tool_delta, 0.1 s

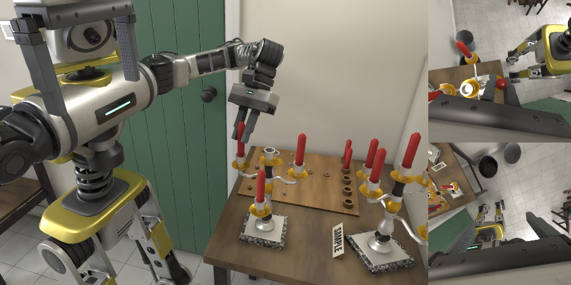R -143 116 349, 0 100 0, -46 0 -89, 110. L 53 358 653, -34 85 -40, -76 0 65, 17. Base. Camera 648, -2 50 87, 100 3 0

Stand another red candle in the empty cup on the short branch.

R500500500 L493500511500500500494 B500500500
